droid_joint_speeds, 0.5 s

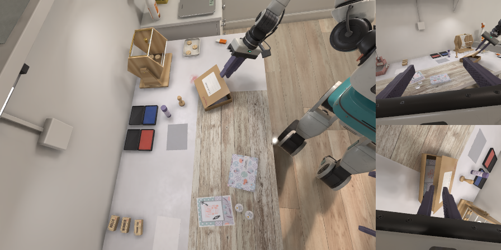R joints 41 142 -73 139 -113 23 -36, 279 -537 115, 54 -25 -81, 74 -33 59, 22. L joints 4 42 1 139 -85 49 -27, 392 76 252, 41 -91 -8, -91 -41 4, 128. Torso joints 252. Camera 653 -155 826, -11 -41 -91, -74 64 -20

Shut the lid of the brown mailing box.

[0.12, -0.19, -0.13, -0.06, -0.25, 0.10, 0.13, 0.83, 0.00, 0.00, 0.01, 0.00, 0.00, 0.00, 0.00, 0.00, 0.000]
